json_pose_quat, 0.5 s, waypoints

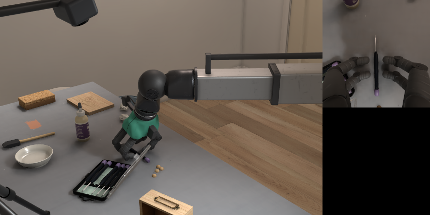R 932 26 8, 31 -27 -91, -65 -76 0, 26, tips 18 -21 131, 18 21 130, -18 21 130, -18 -21 131. Camera 656 1079 640, 16 -89 -42, -99 -17 -3
{"arm": {"position": [0.932, 0.026, 0.008], "rotation": [0.073, 0.918, -0.338, 0.195], "gripper": 0.026, "thumb": [0.018, -0.021, 0.131], "index": [0.018, 0.021, 0.130], "middle": [-0.018, 0.021, 0.130], "ring": [-0.018, -0.021, 0.131]}}

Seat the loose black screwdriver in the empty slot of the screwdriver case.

{"arm": {"position": [0.932, 0.027, 0.005], "rotation": [0.068, 0.921, -0.339, 0.181], "ring": [-0.018, -0.021, 0.130]}}
